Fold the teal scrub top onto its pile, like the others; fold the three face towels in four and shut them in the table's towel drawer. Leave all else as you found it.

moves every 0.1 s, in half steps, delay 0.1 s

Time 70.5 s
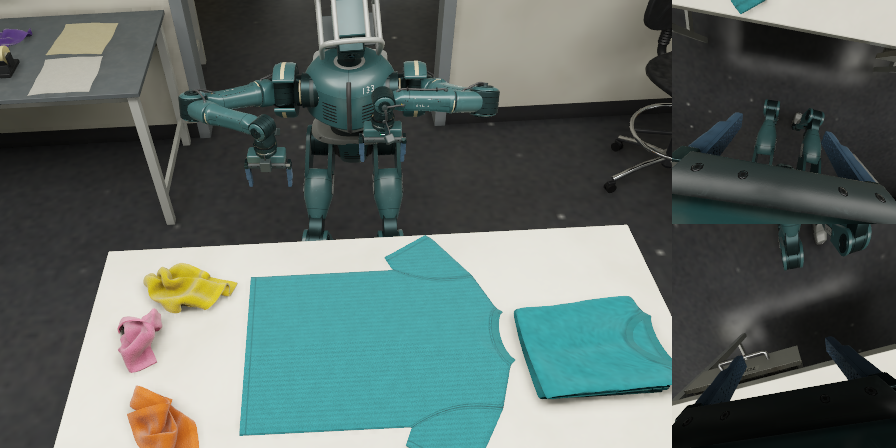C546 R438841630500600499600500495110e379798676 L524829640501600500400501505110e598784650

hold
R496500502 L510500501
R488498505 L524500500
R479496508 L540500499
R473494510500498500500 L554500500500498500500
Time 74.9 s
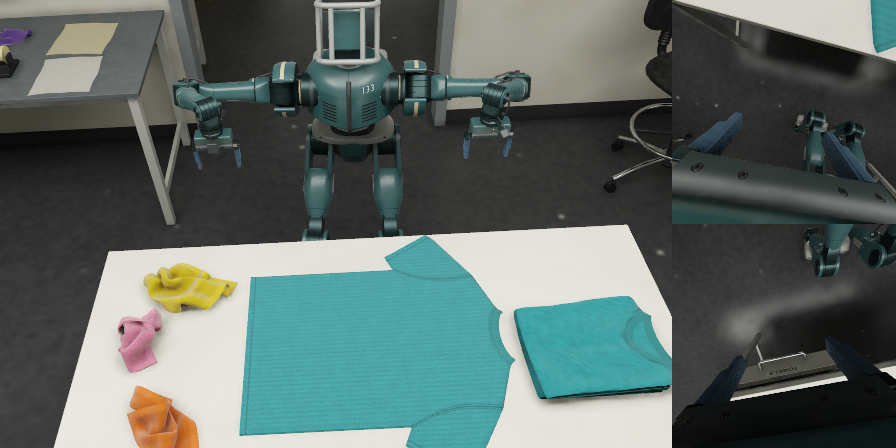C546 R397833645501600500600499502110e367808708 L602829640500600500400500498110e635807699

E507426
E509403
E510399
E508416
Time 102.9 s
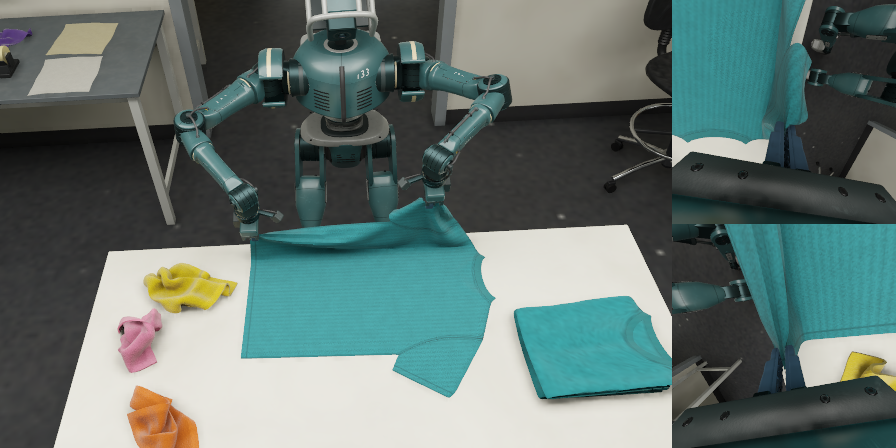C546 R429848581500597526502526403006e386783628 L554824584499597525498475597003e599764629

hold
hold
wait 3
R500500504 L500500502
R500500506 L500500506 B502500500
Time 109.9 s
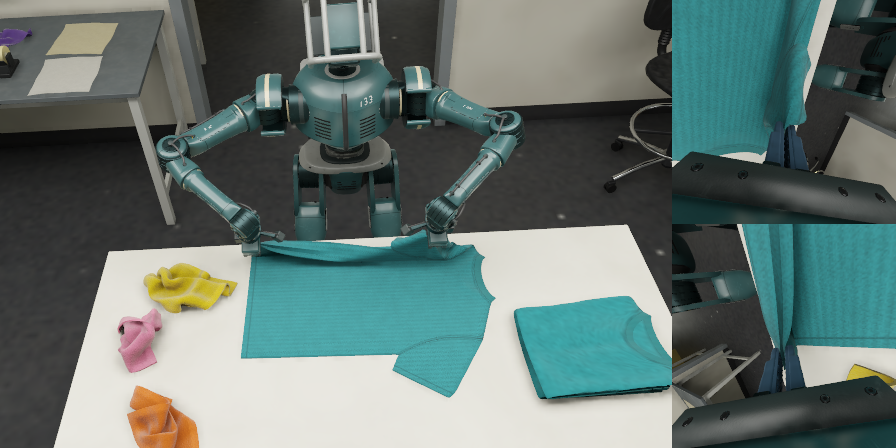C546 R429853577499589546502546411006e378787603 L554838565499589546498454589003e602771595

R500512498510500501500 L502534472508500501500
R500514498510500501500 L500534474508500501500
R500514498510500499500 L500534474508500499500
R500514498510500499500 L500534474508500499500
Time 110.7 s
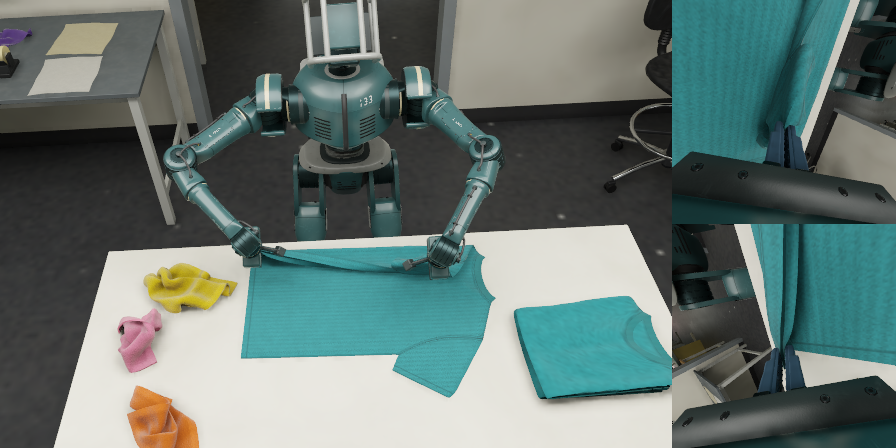C546 R429858575499581559502559419006e383791598 L555852553498582557498443582003e588783585

R500510500506500500500 L501524482506500498500
R500508500506500500500 L501520484504500498500
R498506500504500500500 L501516488504502500500
R500504500504500500500 L501512490
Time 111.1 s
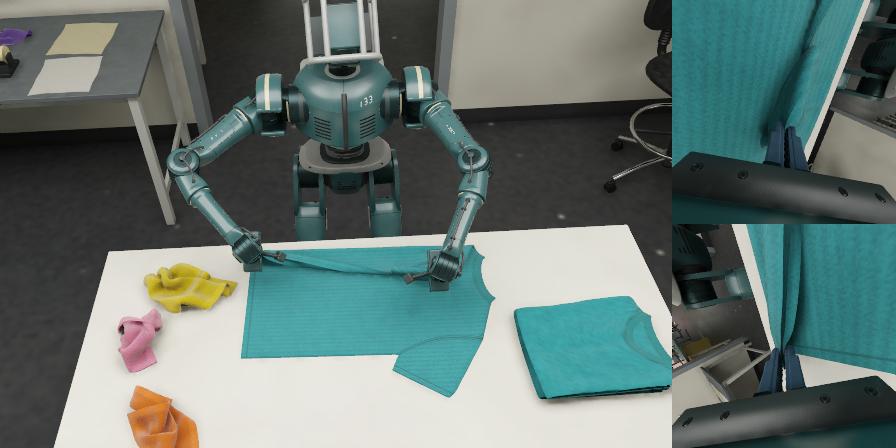C546 R429860575498578563502563422006e385793596 L555857549498580560498440580003e581788582

L498508496502500500500
hold
L500500500
hold
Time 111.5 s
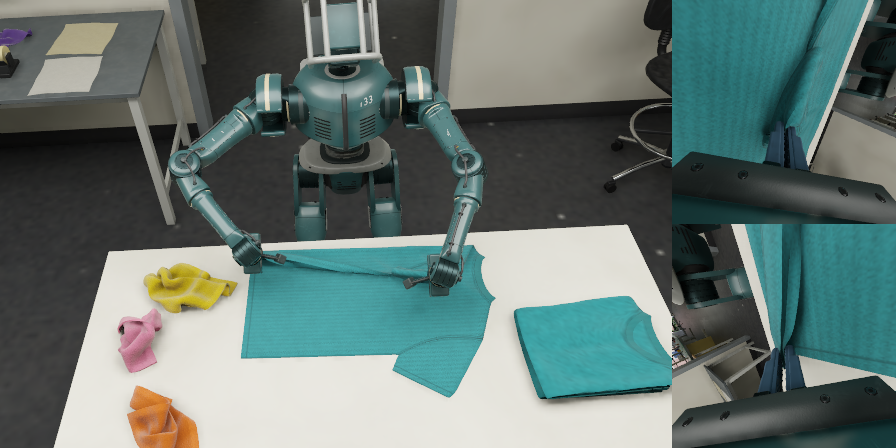C546 R429861575498577564502564423006e386793595 L555859548498579561498439579003e578790581

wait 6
R500502504 L501506508
R499506510 L501512516e514494505
R499508514 L502514520
R499506512 L501512518
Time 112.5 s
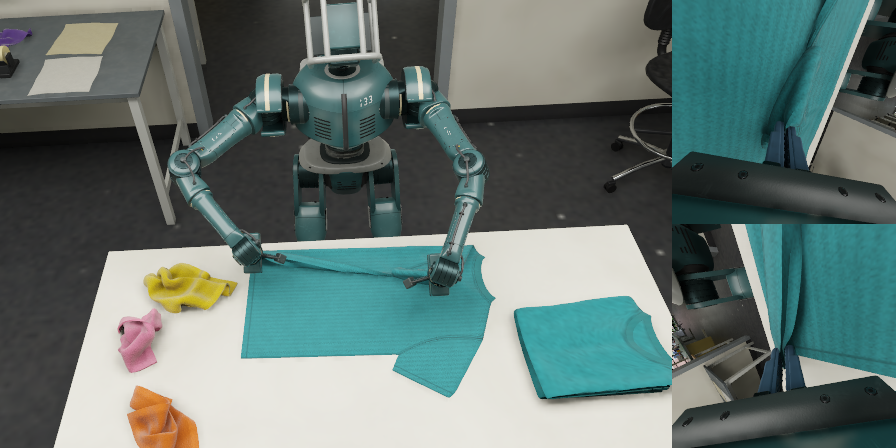C546 R429861576498577564502564423006e385793596 L555860550498579561498439579003e579790582

R499504508 L501508512
hold
hold
hold
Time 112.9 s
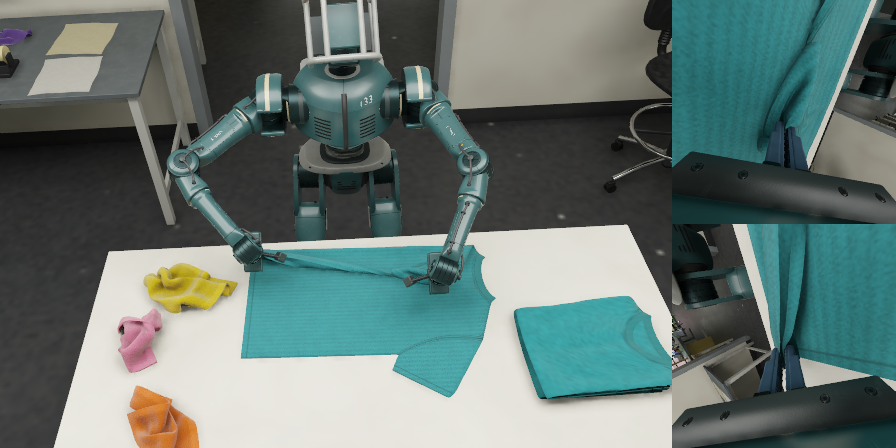C546 R429862578498577564502564423006e384793597 L555862552498579561498439579003e582790582

hold
hold
hold
R500500500500500500527 L500500500500500498530
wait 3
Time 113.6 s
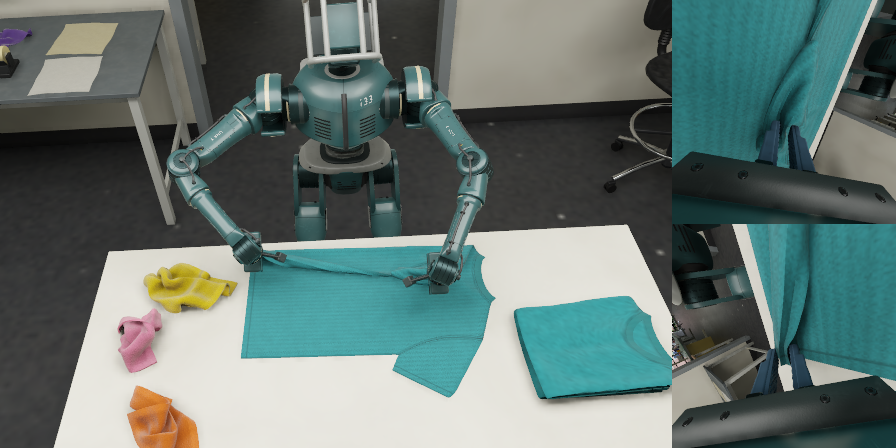C546 R429862578498577564502564423022e384794597 L555862552499579561498439579018e582790582

hold
hold
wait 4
R501500492498500500500 L498500494498500500500
R501498484496500500500 L499498488494500500500
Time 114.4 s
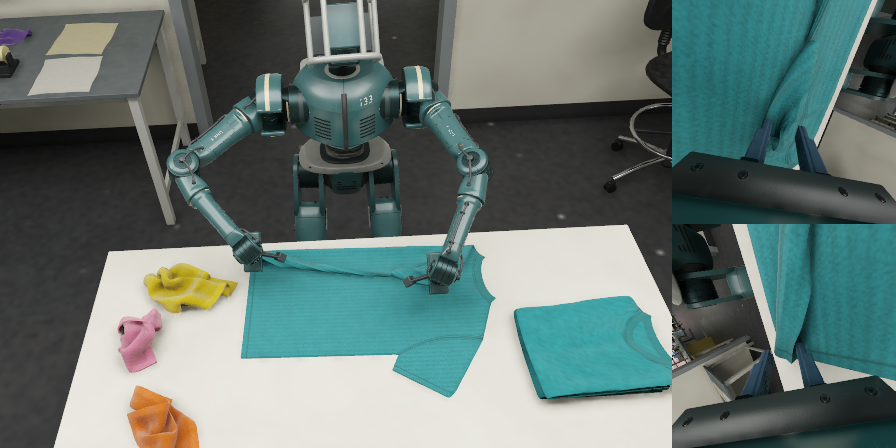C546 R429862578498577564502564423033e384793597 L555862552499579561498439579033e582790582

R502496476494500500500 L500496480490500501500
R500496470490500499500 L502494474488500501500
R501494462488500499500 L500492468486500501500
R501492458486500499500 L499492466484500499500
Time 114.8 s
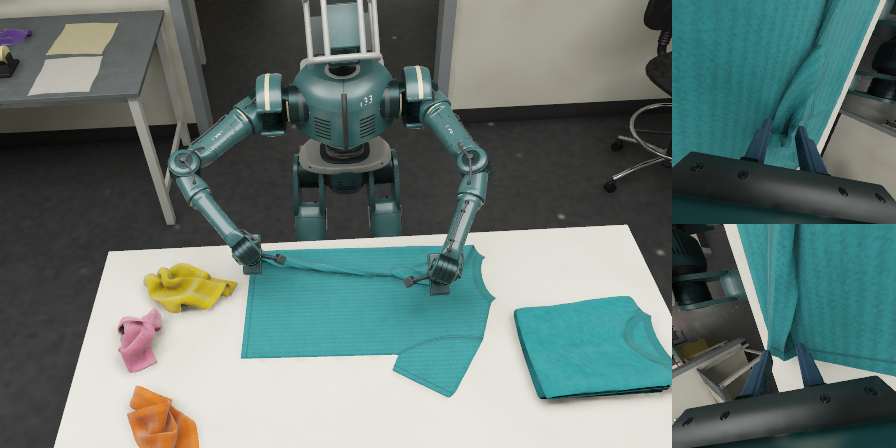C546 R429861572499580560502560420033e385793596 L555861547499583555498445583033e581789582

R501488458484498499500 L501488468482500499500
R501484462482500501500 L500482472480500500500
R502476470480500500500e492478505 L500474478480500500500
R500468474476500500500e485474511 L501468482480500500500
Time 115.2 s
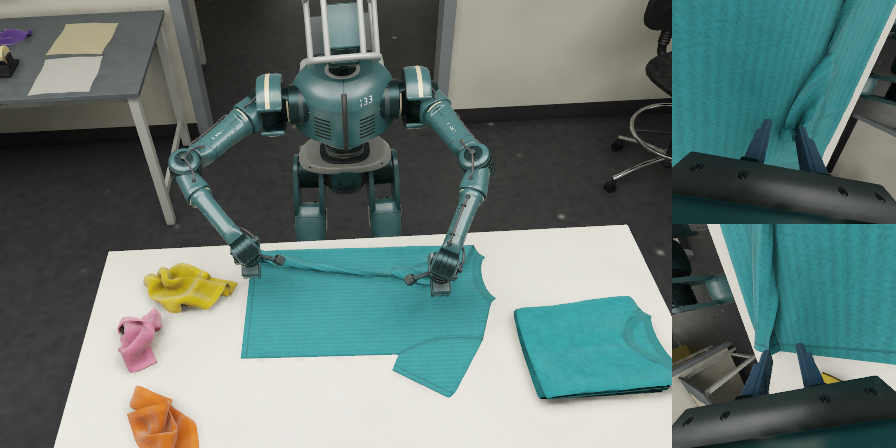C546 R430858564499587550502550413033e386791594 L555858541499590544498456590033e582786582

R500464476476500500500e481474517 L501464484480500500500
R502464476476500498500e483474515 L501464484480500498500
R500464478476500498500e483478517 L499466484480500498500e523464516
R500464478474500500500 L501464484480500500500e523464516
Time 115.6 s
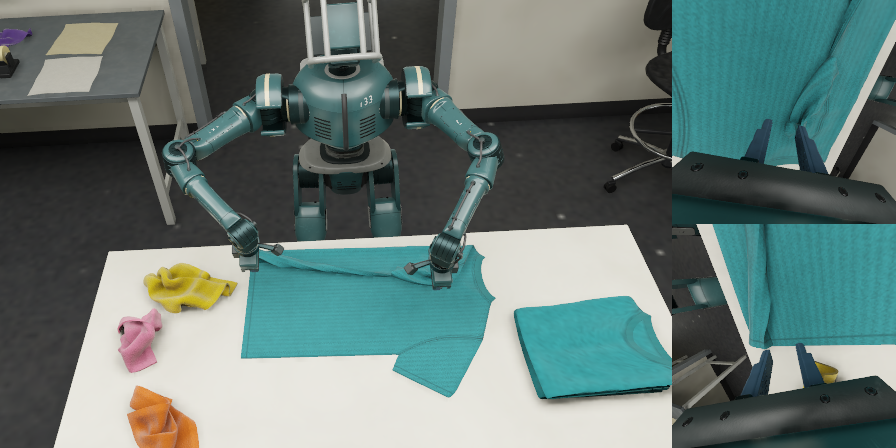C546 R430851559500594534503534406033e383786597 L555851538499595530498470595033e588779585

R500466478476500500500 L501466486480500500500
R502472480480500500500 L501472488484498499500
R501478486486500499500 L499478490488500499500
R501484490490500499500 L498484494490500499500
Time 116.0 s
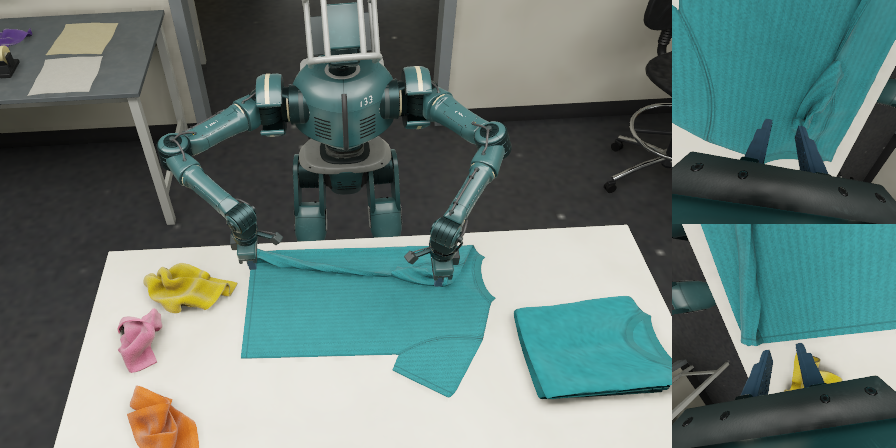C546 R430844555499598518503518402033e380782600 L555844535500598517497483598033e592773588

R500490494494500500500 L500490496
hold
hold
hold
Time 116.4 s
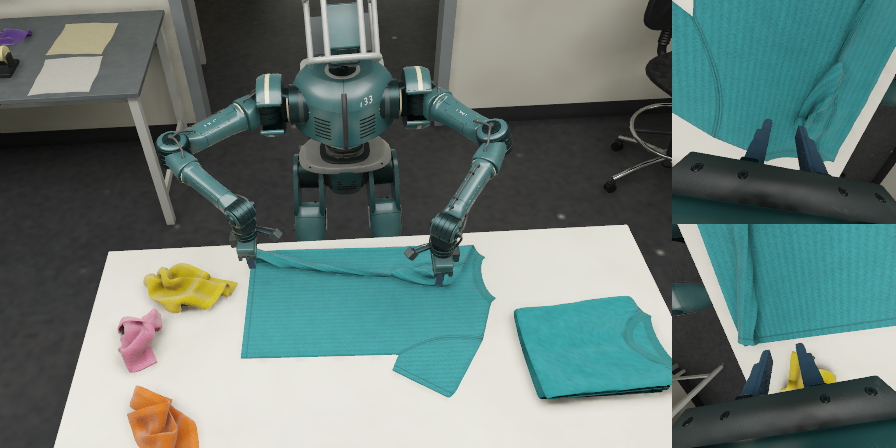C546 R430842554500599514503514401033e379781601 L555843534500599514497486599033e593771589

R506502502 L498502504500496500500
R514504505498500500496 L497504510500490500503
R522506506 L497504514498486500500
R525506508498500500495 L497504516498484500500
R531506508498500500500 L495504518498480498500
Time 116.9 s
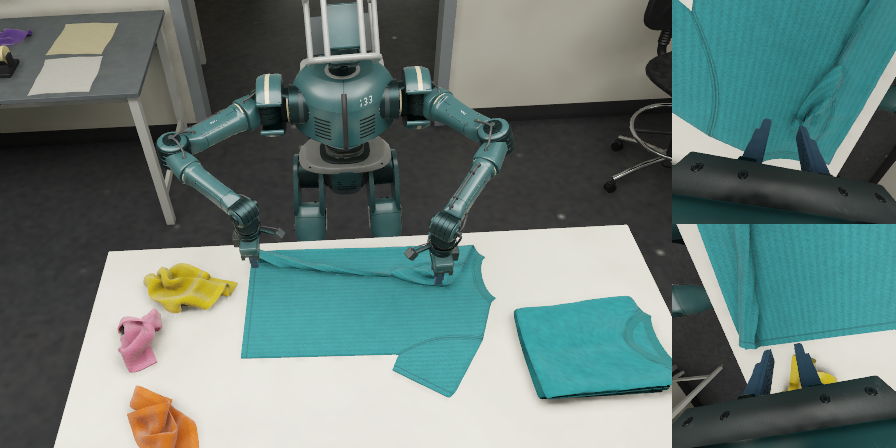C546 R432843554500599513503513401029e380782601 L555843536499599513491487599036e595771590

R535508509496500500497 L494506520498478498505
R539508511 L494506524496474498500
R543510513496500500496 L492508525496472498503e515488513
R547510514496500500500 L492508527496470498500
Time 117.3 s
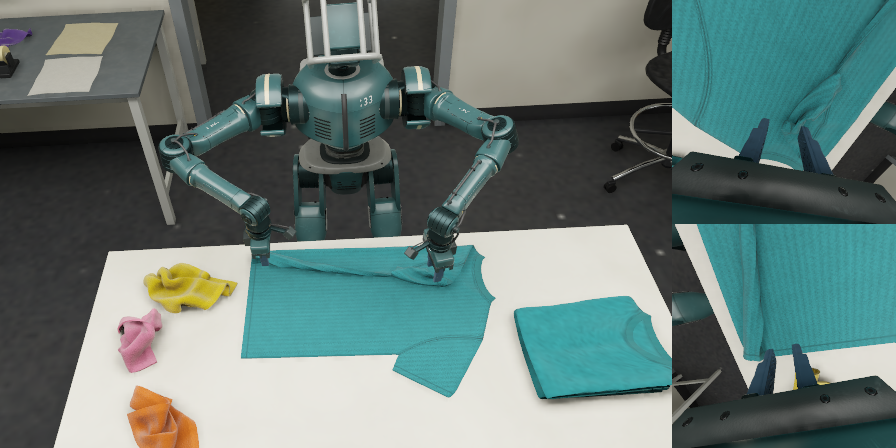C546 R439845556500599511503511401023e382783598 L553844540499599511476489596041e598771592

R549512516496500500496 L492508529496468500503
R549512516496500500500 L492508529496466500500
R549510514496500500497 L494508530498466498503
R549510514496500500500 L492508529498468498500
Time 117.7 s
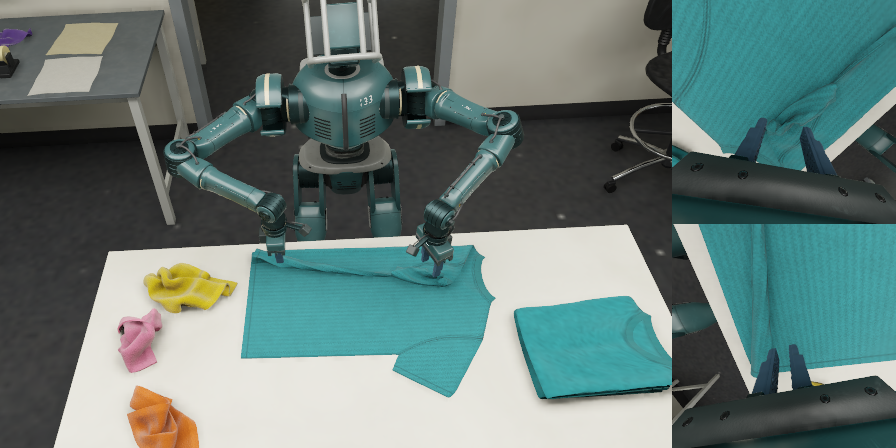C546 R449847560500600508503508400015e386784594 L552846546498600507454492588047e601769595

R549510514494500500497e530500476 L492508529496468498503
R549512516e530496476 L494508530496468498500
R551510516496500500500e532502476 L494508530496468498504e509492511
R549512514496500500500 L494508530496466498500e505490508
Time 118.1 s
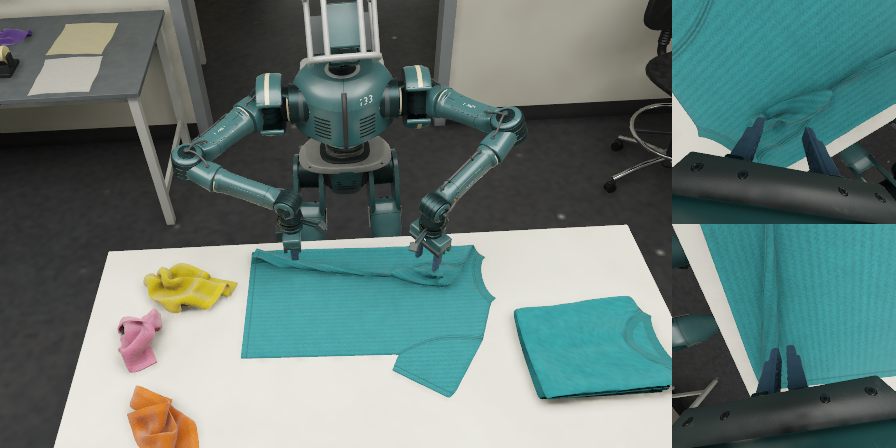C546 R460849563500600505503505400009e391784589 L550848552498600504434496575053e604768597

R549510514494500500491 L492506529496466498503
R549512516 L492508529498468498500
R551512514496500500500 L492510529498468500500
R551516512 L494518530498466500500
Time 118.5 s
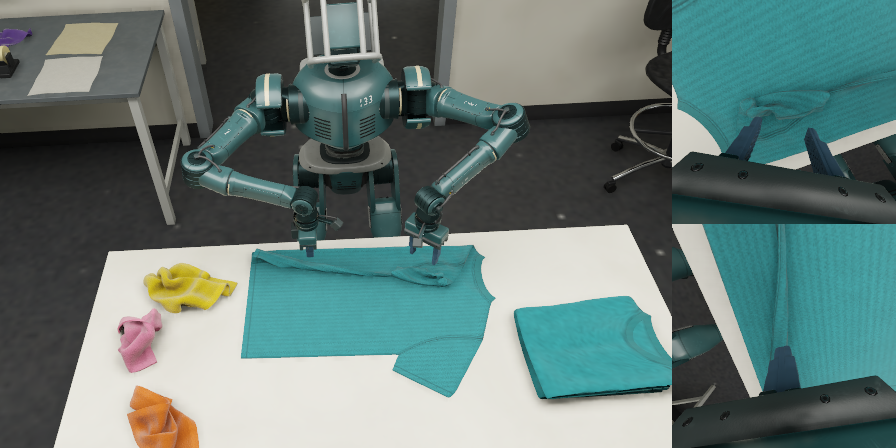C546 R470852566500600502503502400000e398785585 L549849559499600501418499557060e605767599

R553520510498500500500 L494524528498466500500
R553524510 L494530528500468500500
R554524508 L494530528500468500500
R552524508 L494530526500468500500
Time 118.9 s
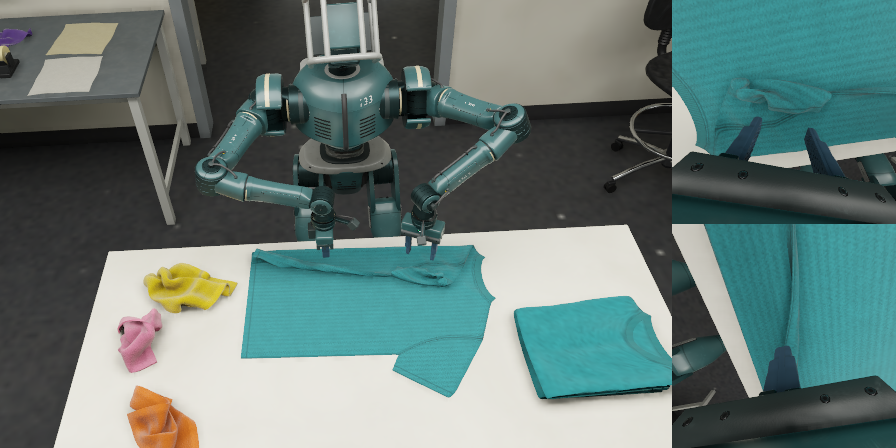C546 R482856568500600500503500400000e408788580 L547854565500600500407500536060e606768599

R551522510 L494530526500470500500e504526498
R545520510 L494528524502472500500e508528501
R542518507 L496524520502474500500e506520500
R534518505 L497520518500478500500e498510498
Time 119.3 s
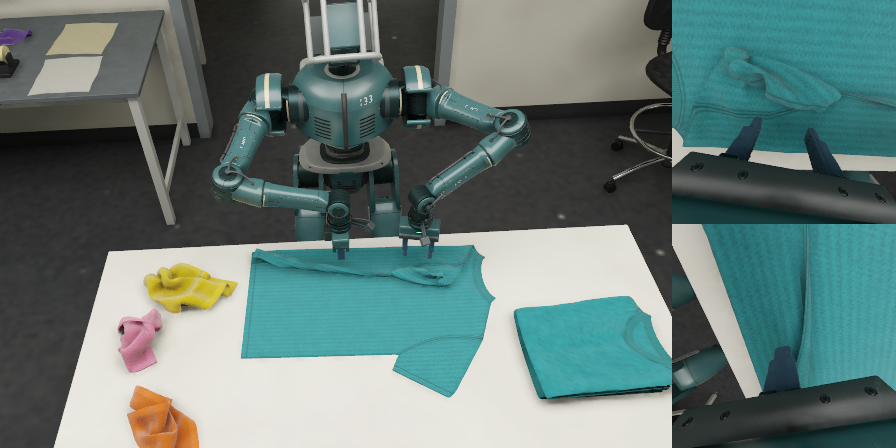C546 R492861570500600500503500400000e418792577 L546860570500600500401500515060e607773599

R530514504 L497516516500482500500
R524512504 L497514512500486500500
R520508504 L497512510500490500500
R512506503 L498508506500494500500
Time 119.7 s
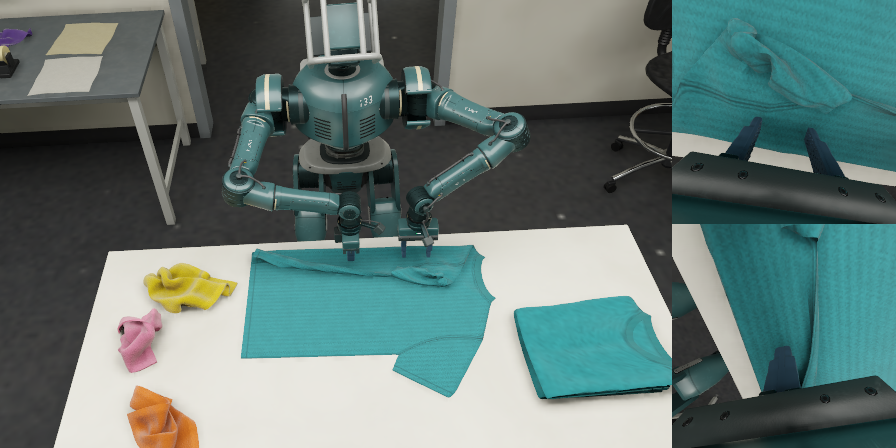C546 R499864571500600501502501400000e425794576 L545864573500600500400500501060e607774599

R504502500
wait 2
L500500500
hold
R500502500 L500502500
L500504500
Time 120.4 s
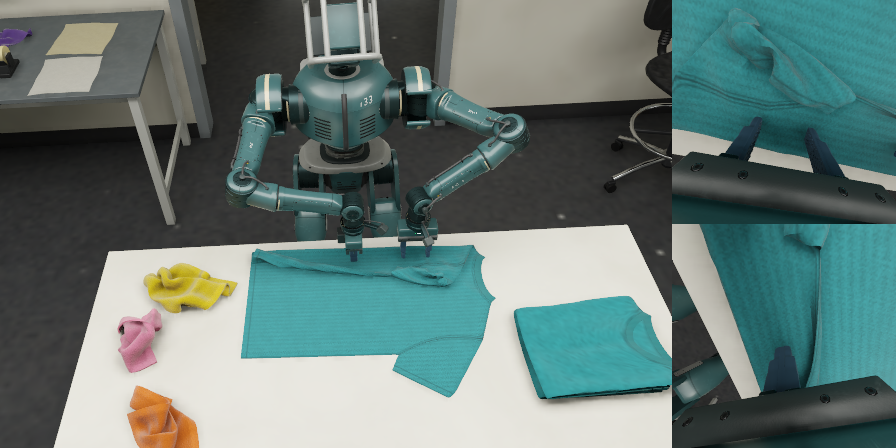C546 R500864571500600500503500400000e426795575 L545865574500600500400500498060e607775599

R500504500 L500504500
hold
L500502500
R500502500 L500504500
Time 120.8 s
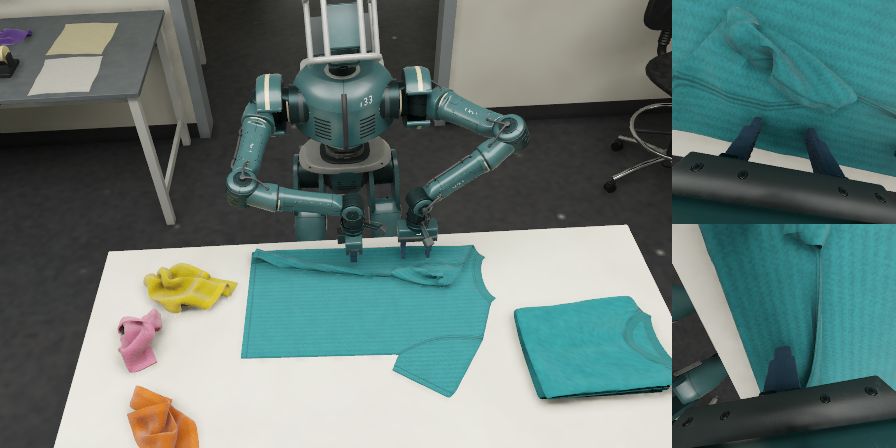C546 R500865571500600500503500400000e426795576 L545866574500600500400500498060e607775598

hold
hold
hold
R500502500
L500502500
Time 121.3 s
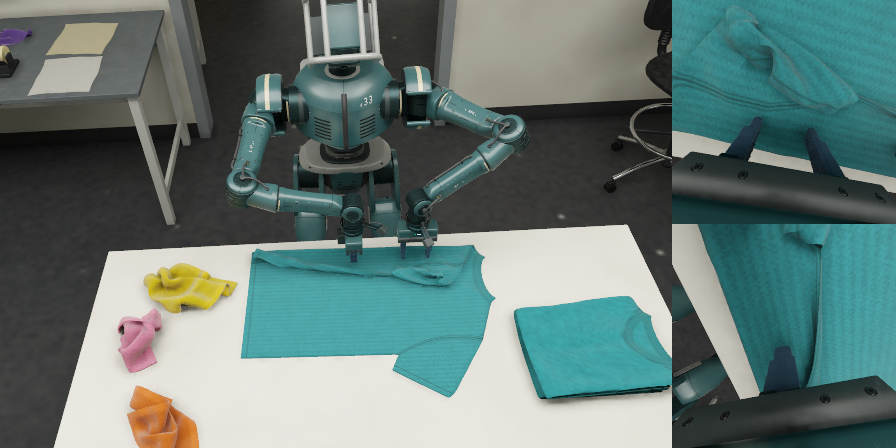C546 R500865571500600500503500400000e426795576 L545866574500600500400500498060e606776598

R500504502 L500504500
R500504500 L500504500
R500504500 L500504500
R500504500 L500504500
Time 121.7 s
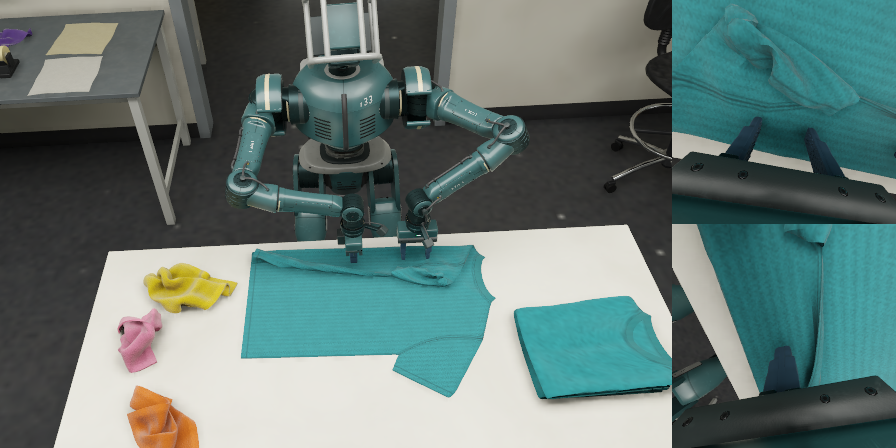C546 R500866571500600500503500400000e426796576 L545867574500600500400500498060e606776598

L500504500
R500504500 L500504500
L500504500
R500504500 L500504500
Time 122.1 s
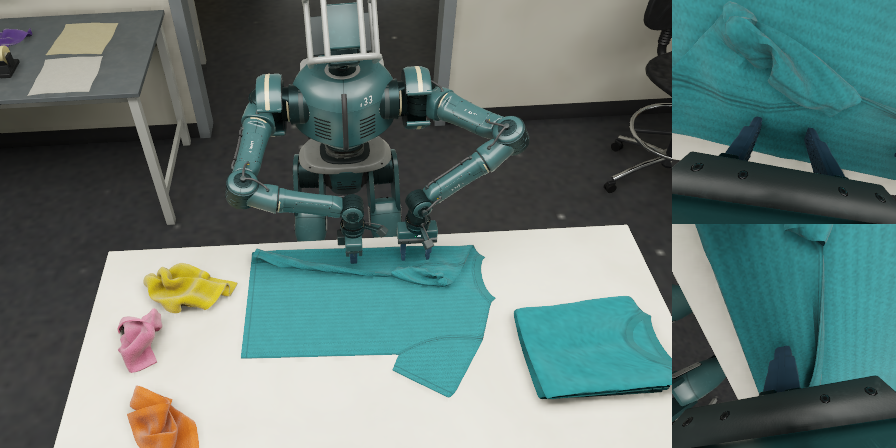C546 R500867572500600501503501400000e426796576 L545868574500600500400500498060e606776598

L500504500
R500504500
L500502500
R500504500 L500504500
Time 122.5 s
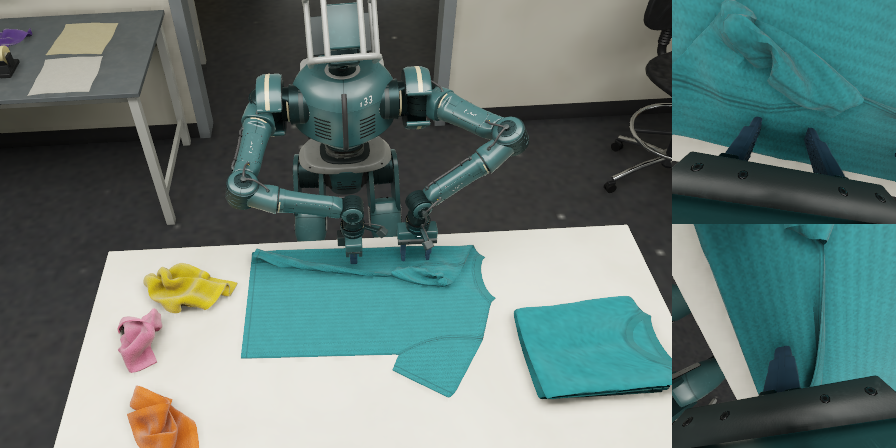C546 R500868572500600500503500400000e426797576 L545868574500600500400500498060e606777598

hold
R500504500 L500504500
hold
R500504500 L500504500
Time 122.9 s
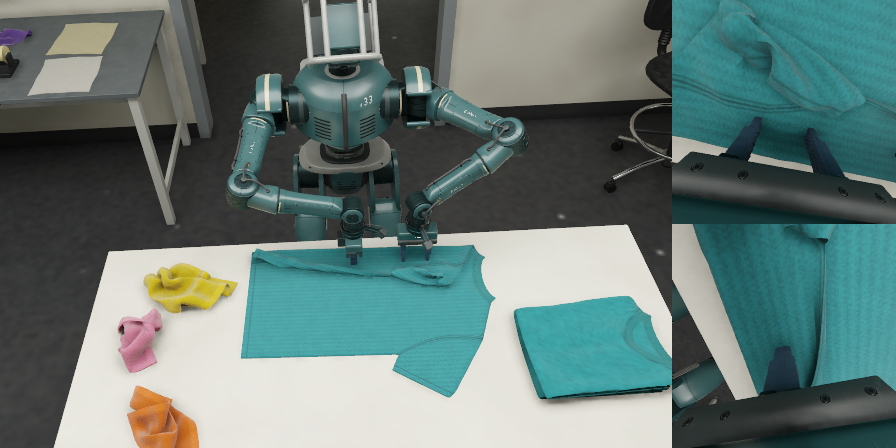C546 R500868572500600500503500400000e426797576 L545869574500600500400500498060e606777598

L500504500
L500504500
R500502500 L500504500
L500504500
R500504500
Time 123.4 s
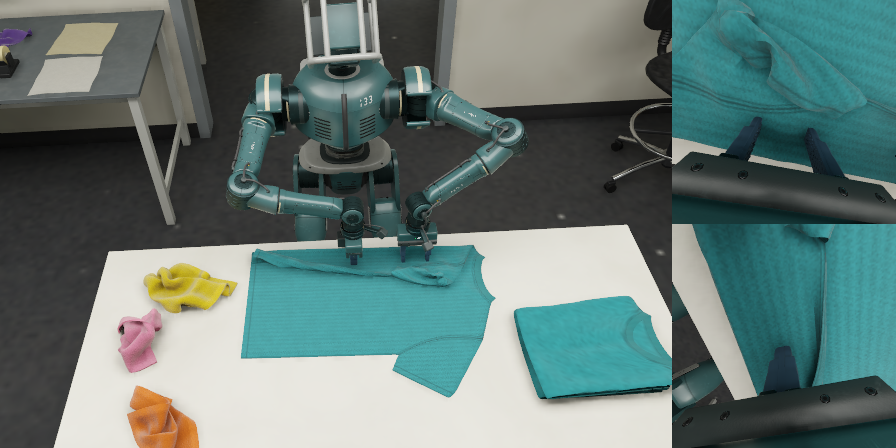C546 R500869572500600500503500400000e426797576 L545870574500600500400500498060e606778597

hold
L500504500
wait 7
R500496500 L500498500
R500492500 L500494500
L500494500
hold
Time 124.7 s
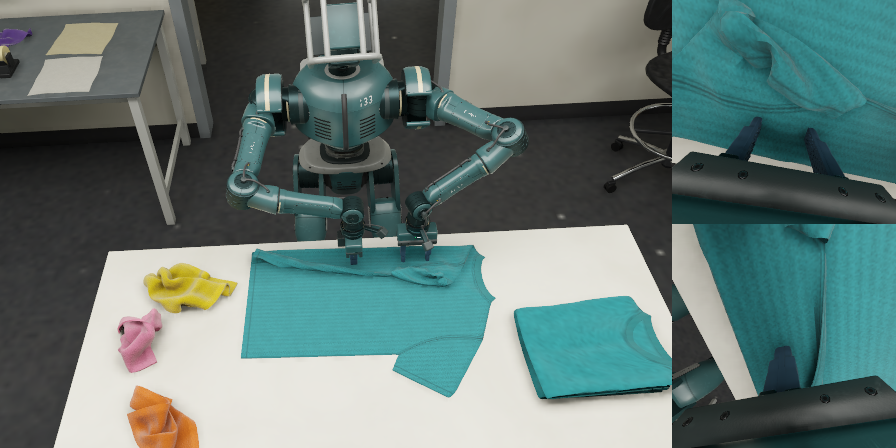C546 R500868572500600500503500400000e426797576 L545869574500600500400500498060e606777598

hold
hold
R496500498 L500500496
R490500495 L501500490
R487500493 L501500488
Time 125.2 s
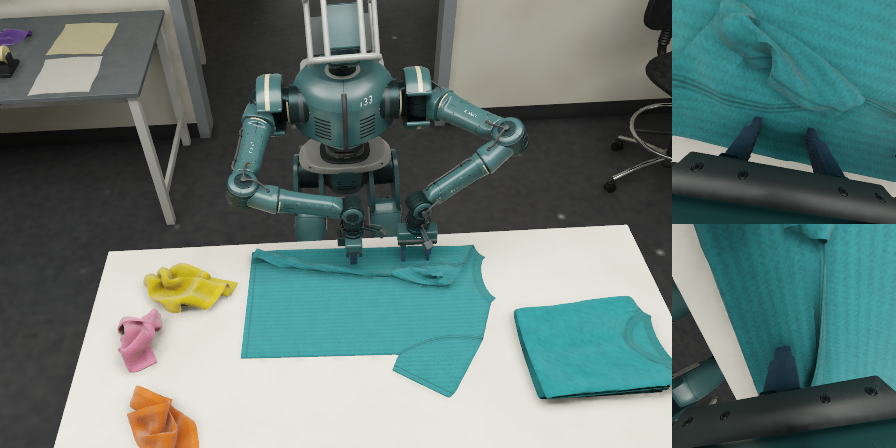C546 R500868571500600500502500400000e426797576 L545869574500600500400500498060e606777598

R483500491 L501500488
R481500490 L501500486
R479500490 L499500482
R479500490 L500500480
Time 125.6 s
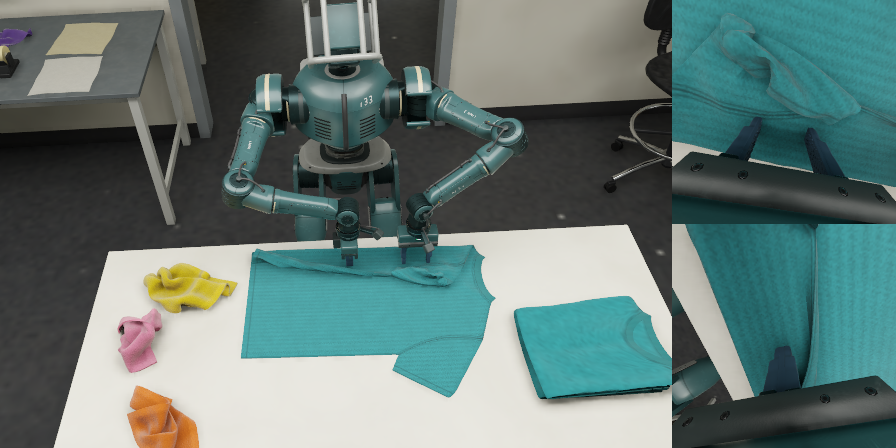C546 R496868570500600500502500400000e423796576 L545869571500600500400500498060e605777597

R475500488 L500500478
R473500486 L500500476
R469500484 L502500476
R467500483 L502500474
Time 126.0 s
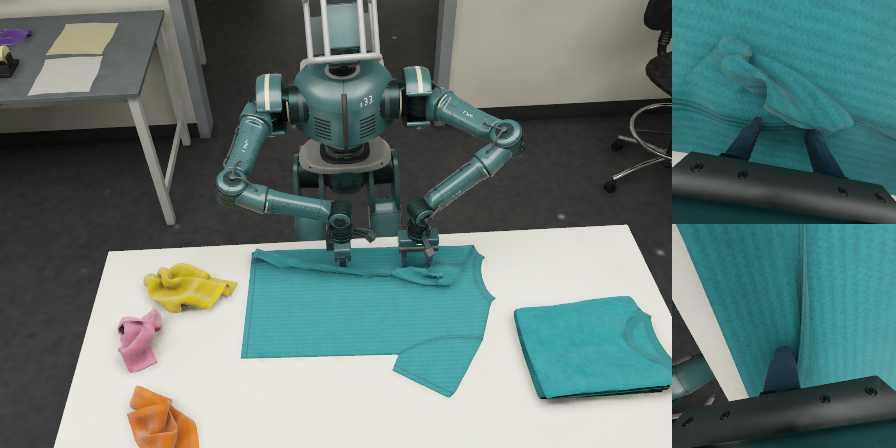C546 R491868567500600500503500400000e418796577 L545869566500600500400500498060e604778596

R465500485 L502500472
R463500489 L500500474e489496491
R460500495 L500500478
R460500499 L499500482
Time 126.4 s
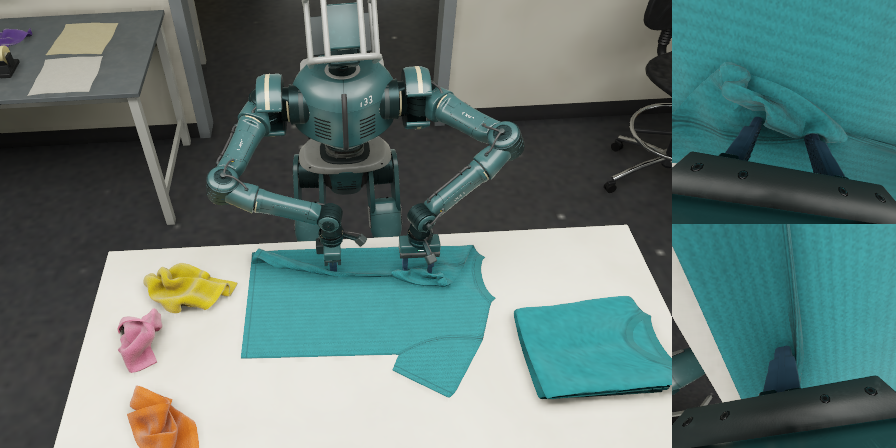C546 R484868564500600500503500400000e412795579 L546869561500600500400500498060e602778594

R458500499 L501500482
R458500497 L501500484
R458500497 L499500482
R460500499 L499500482
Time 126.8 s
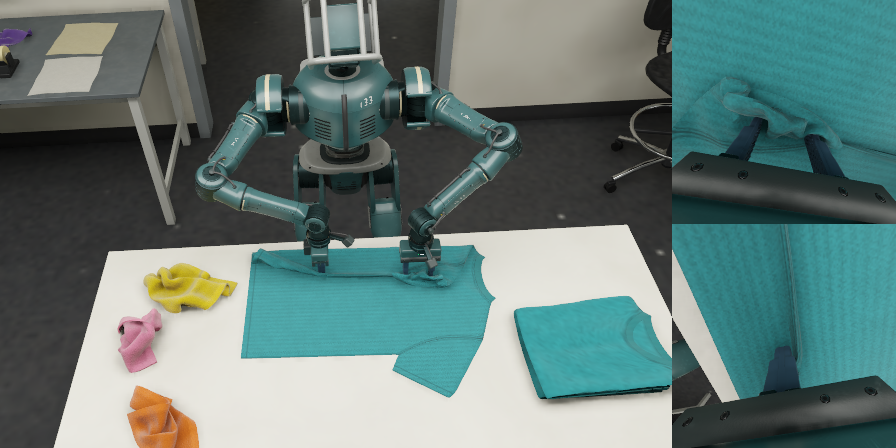C546 R475867564500600500503500400000e404794582 L546869557500600500400500498060e601778593

R460502499e471488516 L501500482
R458502497 L501500482
R458500497 L499500482
R458500499 L499502484
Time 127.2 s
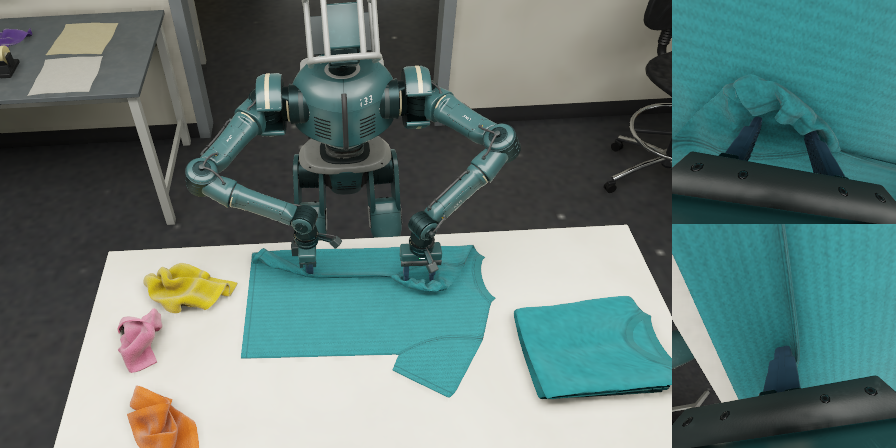C546 R467868563500600500503500400000e398792586 L546869553500600500400500498060e599778592

R458500499 L499500482
R458500497 L501500482
R458500497 L501500482
R458500499 L501500482
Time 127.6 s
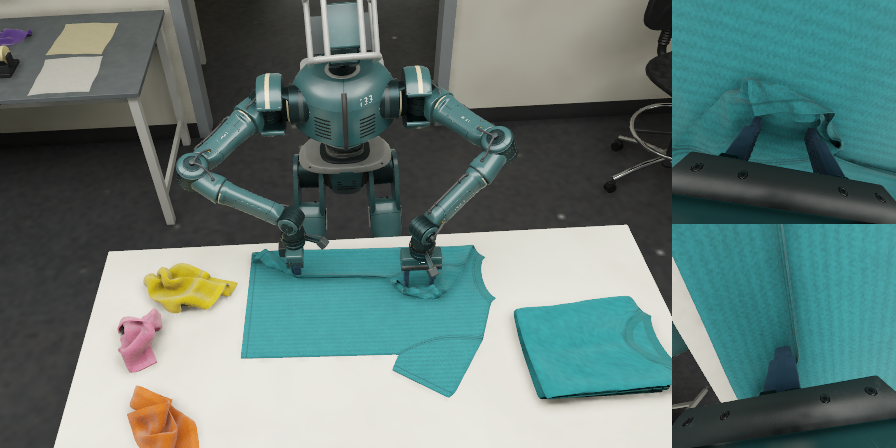C546 R458868563500600500503500400000e391791590 L546869549500600500400500498060e598779591

R458500499 L499500482
R460500499 L500500480
R460500499 L500500478
R458500499 L502500476
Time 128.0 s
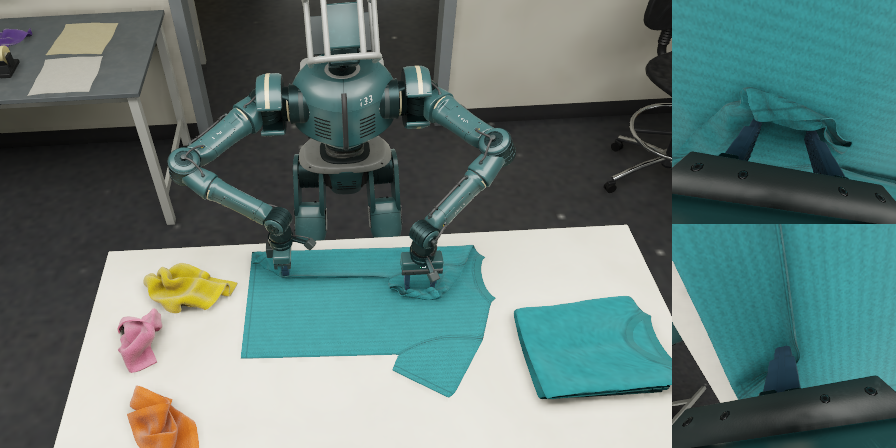C546 R449868562500600500503500400000e385791595 L546869546500600500400500498060e596780590

R458500499 L500500476
R458500499 L500500476
R458500499 L500500474
R458500499 L502500474
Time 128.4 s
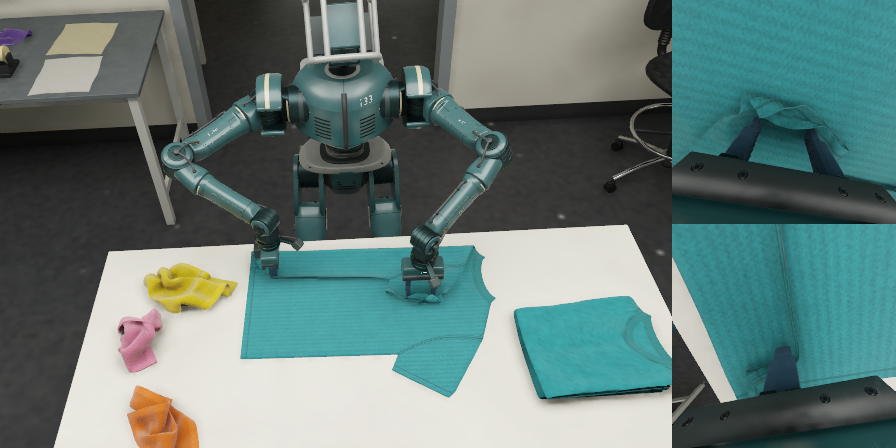C546 R441868562500600500503500400000e380790601 L546869541500600500400500498060e594781588

R460500499 L500500476
R460500499 L500500478
R462500501 L502500478
R464500501 L502500478
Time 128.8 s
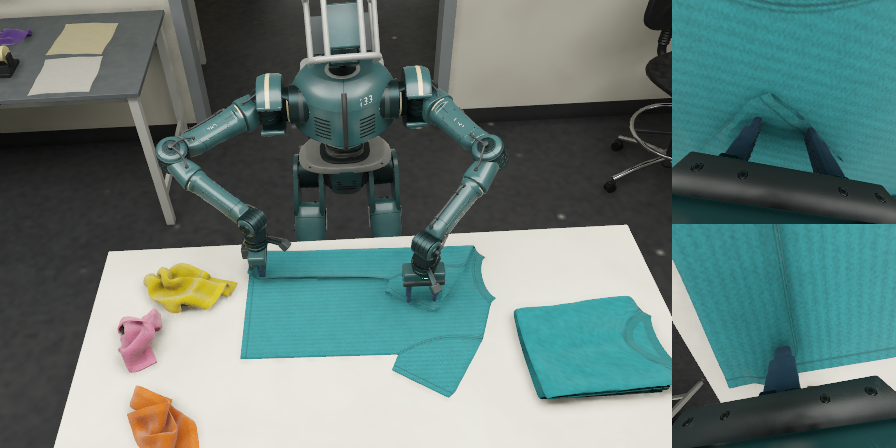C546 R432867562500600500503500400000e376789606 L546869535500600500400500498060e591783586

R466500499 L500500478e487496493
R468502499e489494517 L500500480
R470500500e491488513 L501498482
R474500500e491490513 L501500486
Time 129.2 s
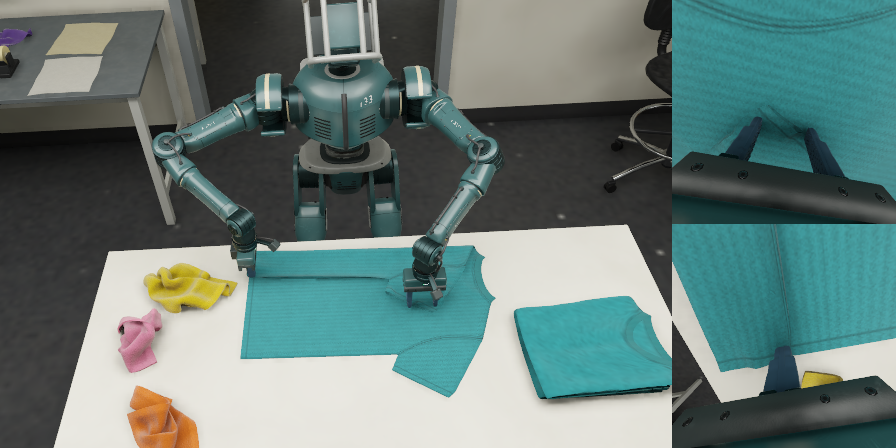C546 R425868562500600500502500400000e373788611 L546869531500600500400500498060e588783585

R476500498e491502515 L501502486
R478500498e491502515 L499500488
R480500500e495500510 L499500488
R484500499e495496508 L501500490
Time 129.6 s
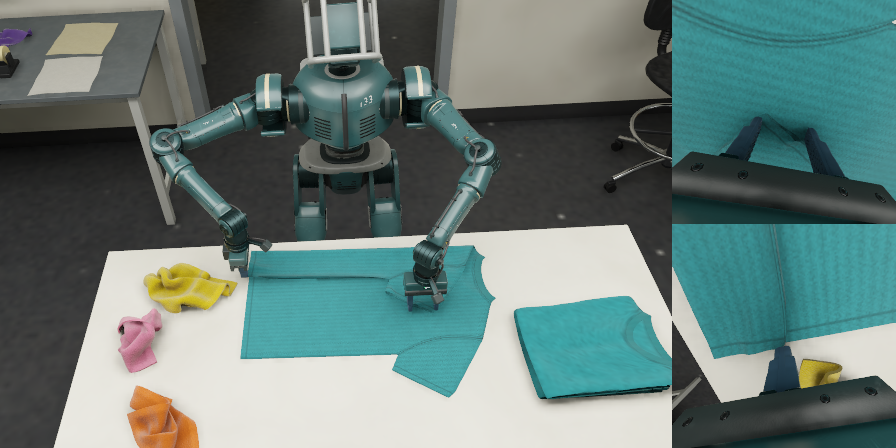C546 R419868561500600500503500400000e371788613 L546869528500600500400500498060e586784584

R488500499 L501500492
R494500500
hold
hold
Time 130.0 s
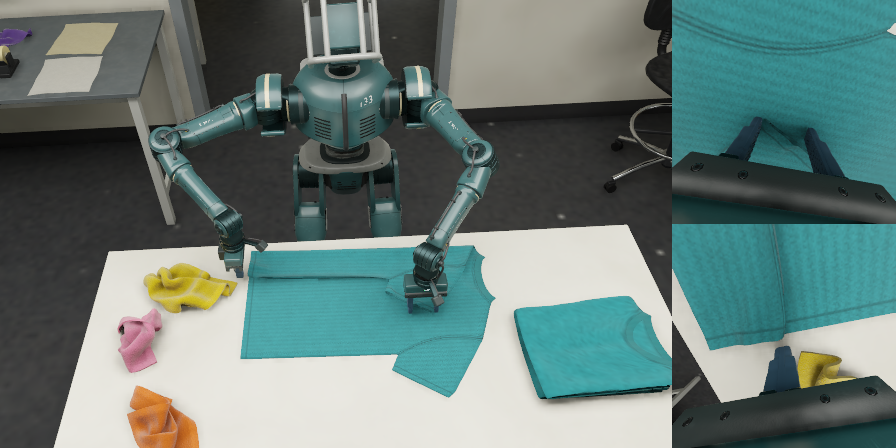C546 R417868561500600500503500400000e370787615 L546869526500600500400500498060e585784583

R502486496 L503488490494500500500
R507470490 L504476478488498501500
R513454483 L505460464482498501500
R516450475498502502510 L506456454476500500497
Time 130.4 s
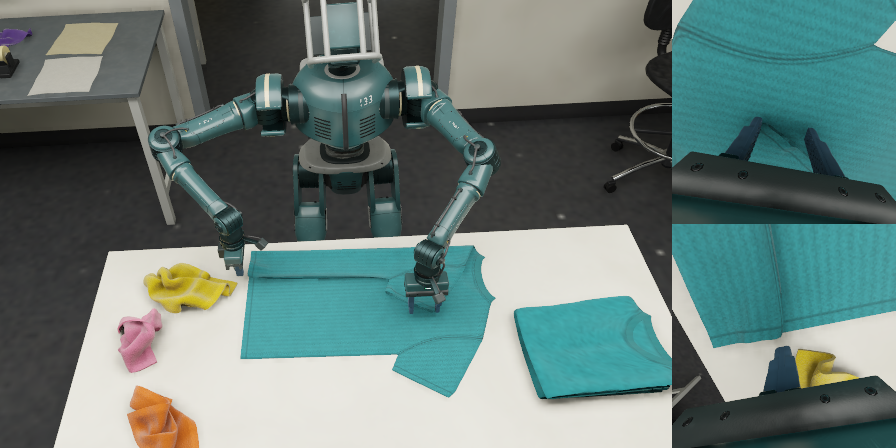C546 R417864560500600500503500400000e370786614 L547865523500600494400500497060e586783584

R518468453 L507468442474500498500
R517490435500500500516 L509488437476500498495
R518502423 L507498432478500500500
R516504421500500500510 L507500432476500500496
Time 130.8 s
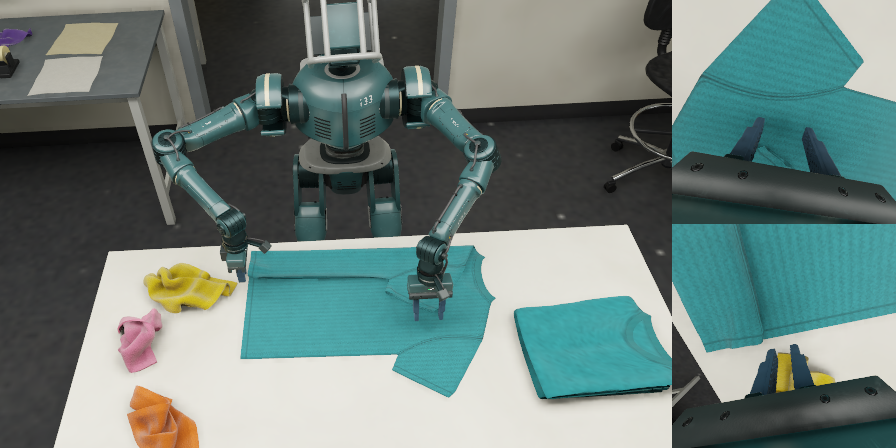C546 R421858549500600500502500400019e374785608 L548860511501597477400500497053e586781584

R516504423 L507498434476500500500e481508490
R516504423498500500508 L507498434476500500497
R516504427 L507496436476500498500
R515502431500500500505e552502454 L507496442478500498500
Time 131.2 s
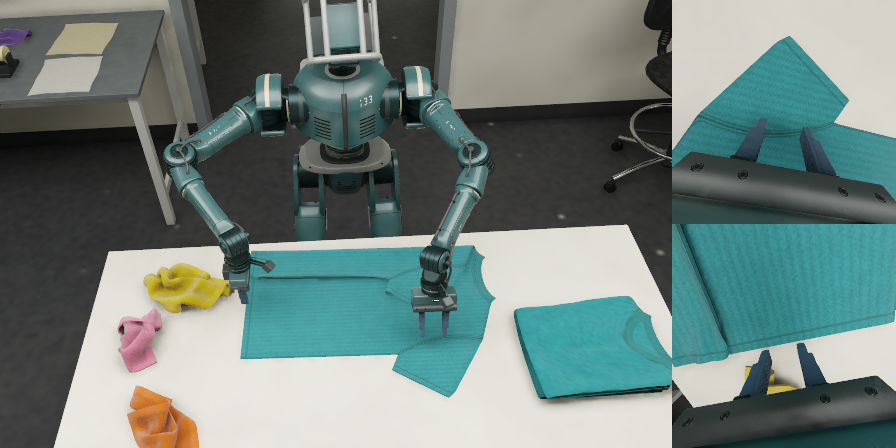C546 R425859533500600500502500400036e384787596 L550860497500592461400499497046e582783582

R512502445e545496463 L506496454482500499500
R509500459e534500475 L503498466486500499500
R506500478 L501498482
hold
